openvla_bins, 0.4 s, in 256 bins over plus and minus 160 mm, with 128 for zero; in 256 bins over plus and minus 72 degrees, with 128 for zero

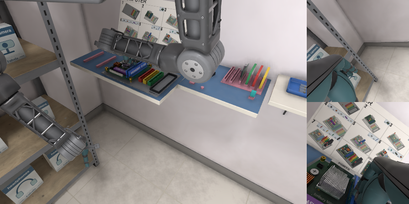R -87 -183 879, 14 59 79, 56 -71 43, 0, tips 21 44 80, 17 47 124, 6 43 74, -10 40 66. L -308 240 853, -1 77 64, 34 60 -72, 96, tips 15 12 123, 21 -106 124, 4 -106 125, -13 -107 122. Camera 1364, 0 -77 -64

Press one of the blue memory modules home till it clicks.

128 131 129 128 128 128 0 128 128 128 128 129 128 128 128 128 128 128 128 128 128 128 128 128 128 255 128 128 128 128 128 128 128 128 128 128 128 128
